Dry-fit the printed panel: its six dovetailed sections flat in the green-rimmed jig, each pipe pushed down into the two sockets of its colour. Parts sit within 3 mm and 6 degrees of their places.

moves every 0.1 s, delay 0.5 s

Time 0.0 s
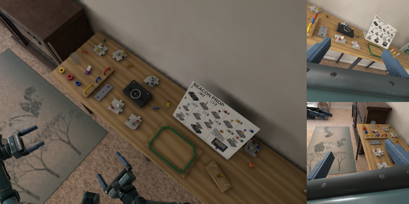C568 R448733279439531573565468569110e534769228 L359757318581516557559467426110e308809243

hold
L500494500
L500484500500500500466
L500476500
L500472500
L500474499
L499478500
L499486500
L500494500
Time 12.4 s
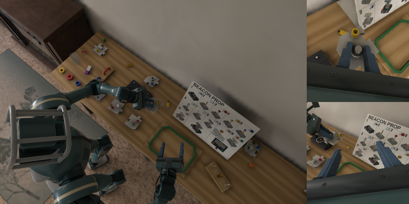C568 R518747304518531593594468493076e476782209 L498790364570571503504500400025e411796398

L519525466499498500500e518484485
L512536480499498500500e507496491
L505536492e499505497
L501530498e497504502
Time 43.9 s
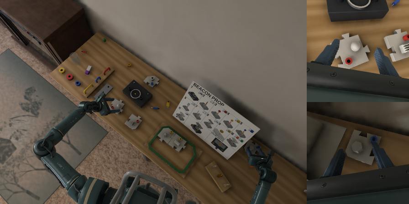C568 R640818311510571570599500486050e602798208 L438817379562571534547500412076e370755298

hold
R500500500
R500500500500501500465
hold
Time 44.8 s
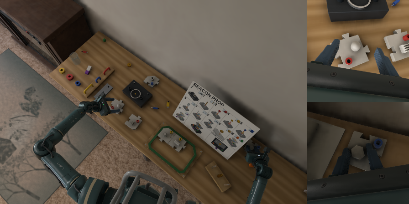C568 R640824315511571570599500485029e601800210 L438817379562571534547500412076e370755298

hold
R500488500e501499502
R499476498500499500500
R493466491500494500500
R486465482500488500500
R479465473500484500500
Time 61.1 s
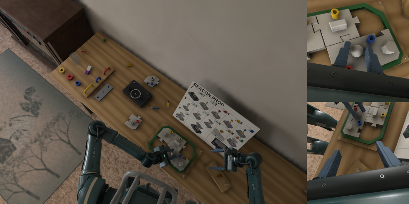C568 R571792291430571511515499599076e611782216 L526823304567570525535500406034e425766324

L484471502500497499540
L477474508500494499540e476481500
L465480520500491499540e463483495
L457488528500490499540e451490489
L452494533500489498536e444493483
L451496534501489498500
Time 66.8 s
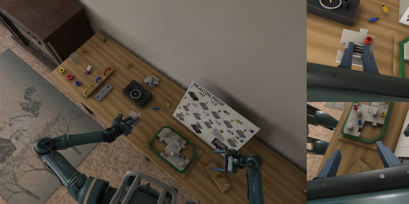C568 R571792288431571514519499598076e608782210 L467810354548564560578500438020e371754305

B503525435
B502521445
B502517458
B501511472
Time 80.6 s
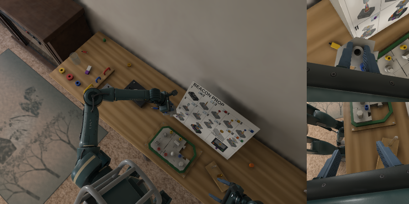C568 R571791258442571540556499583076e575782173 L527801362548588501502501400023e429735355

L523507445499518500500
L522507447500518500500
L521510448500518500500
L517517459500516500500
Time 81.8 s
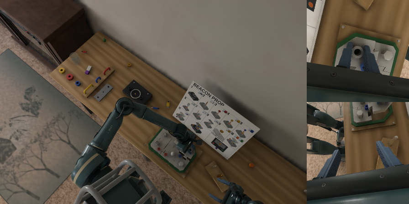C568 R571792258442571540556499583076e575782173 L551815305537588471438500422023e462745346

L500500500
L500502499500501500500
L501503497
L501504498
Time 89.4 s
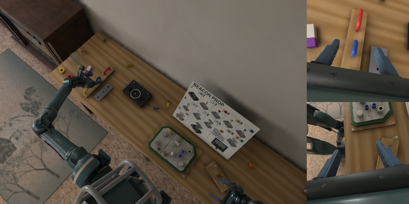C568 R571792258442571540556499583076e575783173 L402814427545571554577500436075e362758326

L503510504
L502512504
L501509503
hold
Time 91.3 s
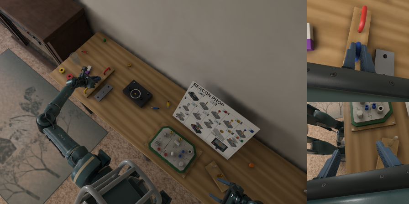C568 R571792258442571540556499583076e575783173 L403821430545571555578500437011e365756330

L542486468
L544493467500500500500
L546496466
L545495466500500500500
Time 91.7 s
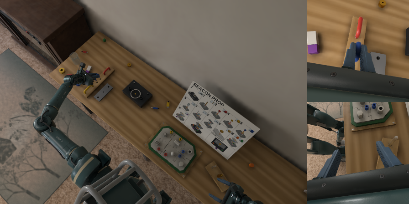C568 R571792258442571540556499583076e575782173 L404808429545571555578500437011e362757326

L546495466
L546495466500499500500e505501506
L547496466
L546495466
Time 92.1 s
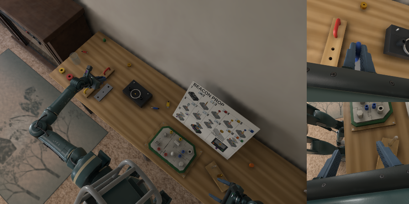C568 R571792258442571540556499583076e575782173 L422802416545571555578500437011e359757321

L546497465
L544497465
L545497464
L544497464500500500500
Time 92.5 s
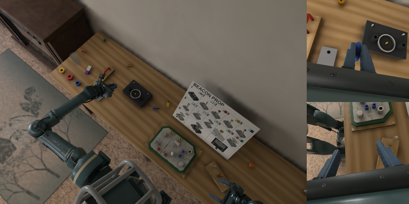C568 R571792258442571540556499583076e575783173 L441800402544570555578500437011e360756323

L544498463
L543499462e539489531
L542499462e545486531
L541499462e551486529
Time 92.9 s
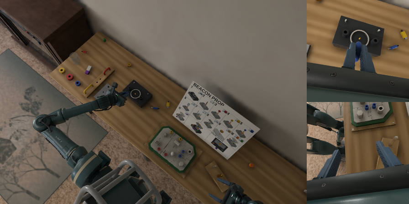C568 R571791258442571540556499583076e575782173 L461799386545571555578500437011e367753332

L542500461e559489527
L542501460500500500500e563491524
L540501460e566493518
L540502458e570492512
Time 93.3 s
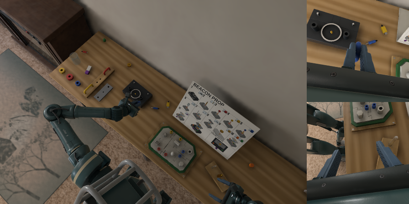C568 R571791258442571540556499583076e575782173 L479798371545571555578500437011e382748345

L540503458500500500500e575491504
L540503458e575494497
L539504457e572500491
L539504456500501499500e569505485
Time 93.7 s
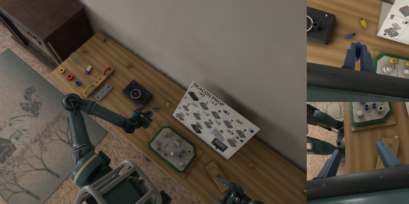C568 R571791258442571540556499583076e575782173 L497798354545571555578500437011e408744355

L539504457e564506480
L538504457e560506475
L538504458e556505470
L538504458e551508468
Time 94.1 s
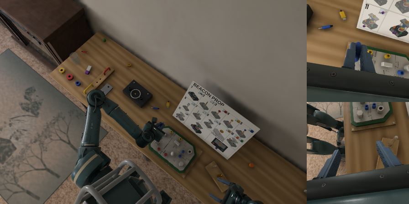C568 R571791258442571540556499583076e575782173 L513799336544571555578500437011e439742355

L537505459e546510466
L534507462e539510467
L523513474
L511516488
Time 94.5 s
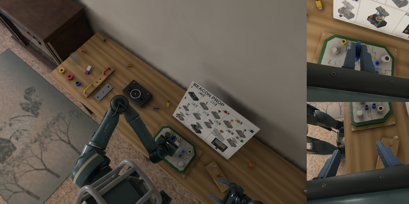C568 R571792258442571540556499583076e575783173 L529801318545571555578500437011e465744345

L502512498
hold
hold
hold
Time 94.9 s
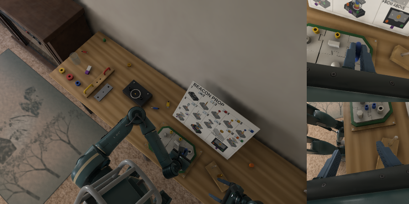C568 R571792258442571540556499583076e575783173 L544804301545571555578500437011e481748332

L494502505501500501500
L488504510
L485505512500500501500
L486506511500500501500
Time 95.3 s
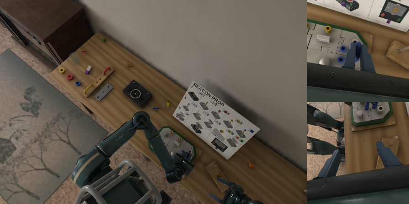C568 R571791258442571540556499583076e575783173 L545808300545571555577499437011e481750332

L490507508
L495508504
L498507501
L500507500
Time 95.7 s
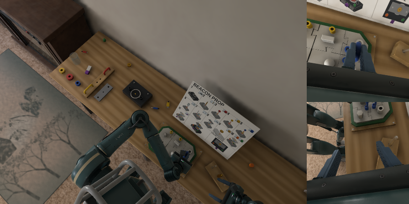C568 R571791258442571540556499583076e575783173 L541809303545571555577500437011e479750335

L500506500
L500506500
L500506500
L500507500
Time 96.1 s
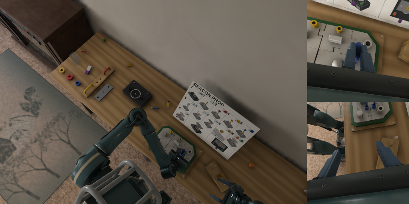C568 R571792258442571540556499583076e575783173 L539812305544571555577501437011e477752336

hold
hold
hold
L500507501
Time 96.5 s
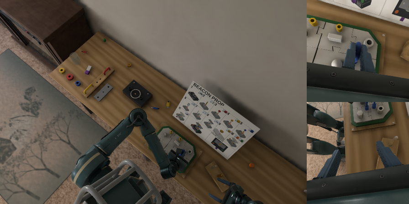C568 R571791258442571540556499583076e575783173 L539814305544571555577501437011e477753336

L500510501
L500513501
L500514501
L500515501
L500514501
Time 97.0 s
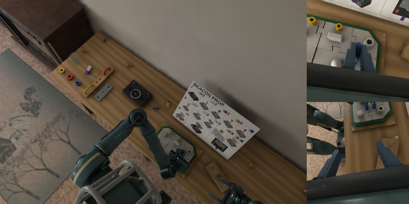C568 R571791258442571540556499583076e575783173 L539815305544571555577501437011e477753336

L500515501
hold
hold
L500512501
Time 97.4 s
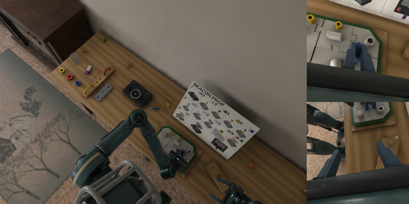C568 R571791258442571540556499583076e575783173 L539817305545570556577501437011e477755336

L500508500
L500505500
L500502500498500502515
hold
hold
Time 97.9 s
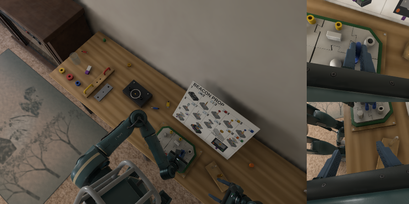C568 R570791258442571540556499583076e575783173 L539817305546569557578501437011e477755336

hold
hold
hold
L500490500e500490501
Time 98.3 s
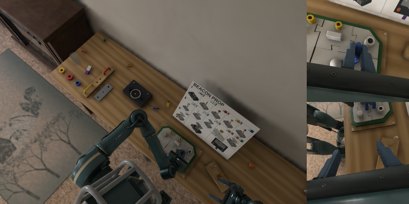C568 R571792258442571540556499583076e576783173 L539817305544570556578501437021e477755336

L500479500500500500540
L500473500500500500540
L499473500500500500540
L500477500500500500540
L500481499
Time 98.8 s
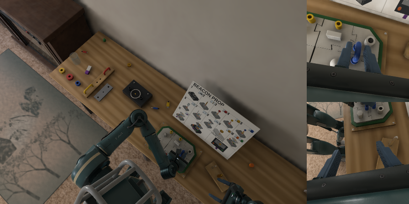C568 R571791258442571540556499583076e575783173 L539817305544571555578501437026e477754336

L500489500
hold
hold
hold
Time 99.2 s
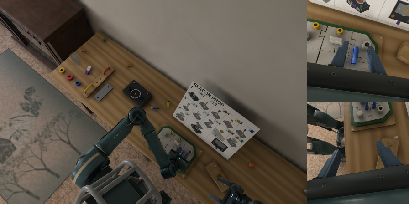C568 R571791258442571540556499583076e575783173 L539806305544571555578501437049e476748337

B500502501
B501506505
B502513511
B503519516
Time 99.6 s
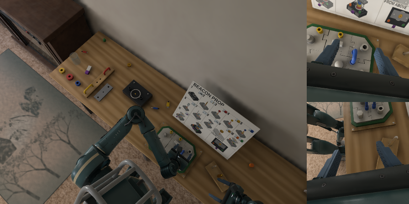C568 R571791258442571540556499583076e575783173 L539802305544571555578501437075e475746337

B504526521
B505530524
B505533527
B505535529
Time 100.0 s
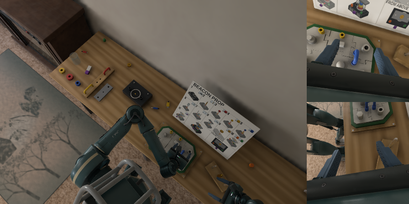C568 R569792261441571539555499583076e575783176 L536802308543571556578501438075e472746339

B505536530
B505535529
B505533527
B505528523
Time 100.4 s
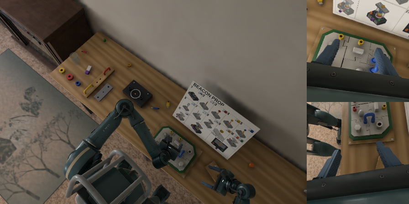C568 R558792278439571535549500587076e570783193 L523802322540571559583501444075e457746349

B504523520
L501500499 B503518515
B502512510
hold
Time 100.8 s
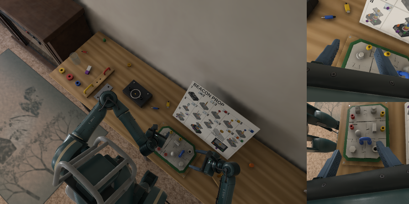C568 R544791297436571530542500591076e563783214 L504802338535571562587501451075e437746359

hold
hold
hold
hold
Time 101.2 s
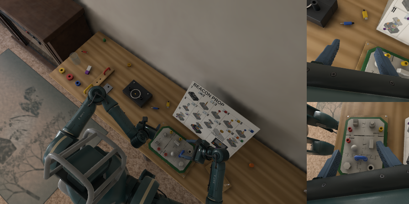C568 R535791307435571527537500593076e558783225 L494802346532571563589500455075e426746364

R507490496 L488499509500501500500
R515479492 L475498519
R521471489e508473493 L463498529501502499500
R525470487e508464487 L458498532501503499500
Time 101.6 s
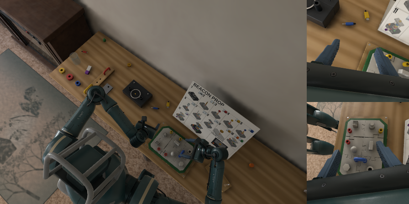C568 R536791307435571527537499593076e558783225 L494802346531571563589501455075e426746364

R528473486e506464487 L454498534501503500500
R526478486e504471492 L453498533501502500500
R521486489e502478493 L453499533501502500500
R515492492e501487496 L453499532501502499500
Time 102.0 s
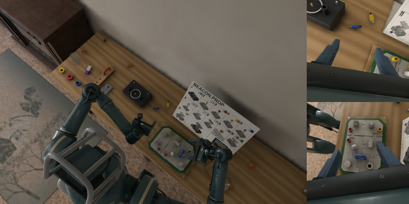C568 R541784305435571527537499593076e560777224 L485802353533570563588500453075e415745369

R507496496e500493497 L453499531501502499500
R502499499e500499500 L452500531500503500500
L452501529500503500500
L451502528501502499500
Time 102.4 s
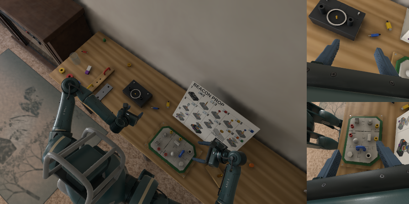C568 R551775299435571527537500593076e562764220 L466801367536569563586501450075e386743374

L451503527501502499500
L449503527501502500500
L448504525501502500500
L448505522500502499500
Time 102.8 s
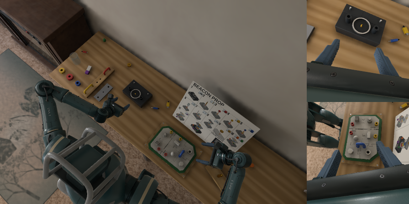C568 R553774298435571527537500593076e562763219 L446801380539568562584500446075e354744366

L448506521500503499500
L447506521501503499500e471518447
L447507520501503500500e478516453
L449507519501503500500e485512461
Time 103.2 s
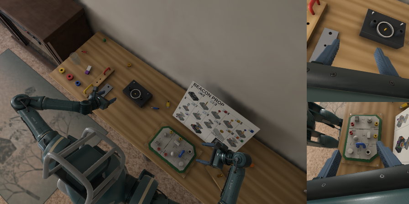C568 R553774298435571527537500593076e562763219 L425802391542567562582500443075e329750347

L450510519501503500500
L456513518501503499500
L474517514
L493519510
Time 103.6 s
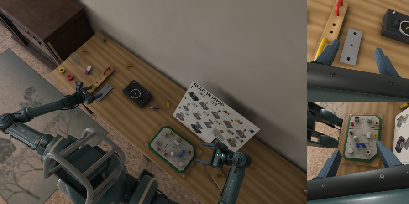C568 R553774298435571527537500593076e562763219 L403804400546565560580500440075e316757326

L502514504
hold
hold
hold
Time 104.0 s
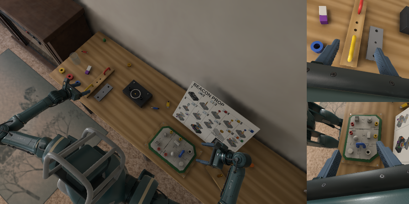C568 R553774298435571527537500593076e562763219 L385809407548564560578499438075e313758317

hold
hold
L503502503500500500460
L505504505500501500460
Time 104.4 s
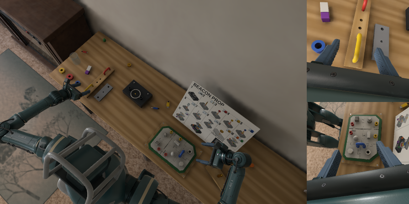C568 R553774298435571527537500593076e562763219 L386813408548564560578500437075e313758319

L506506506500501501460
L506507505500500501465
L505509505500500500500
L505510505
L504512505
L503512505
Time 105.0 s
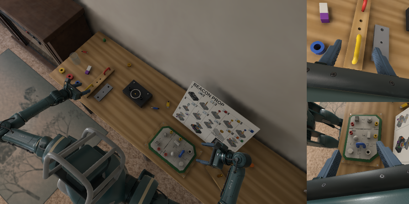C568 R553774298435571527537500593076e562763219 L387814410549564559578500437059e314757322

L502508503
hold
hold
L499500500500500500472
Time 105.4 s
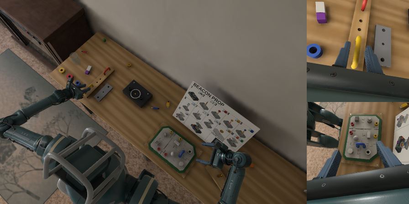C568 R553774298435571527537500593076e562763219 L389818412549564559577500437028e316756327

hold
hold
hold
hold
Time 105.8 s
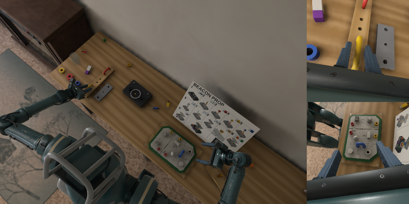C568 R553774298435571527537500593076e562763219 L390821413549564559577500437028e317756329

hold
hold
hold
L500488500
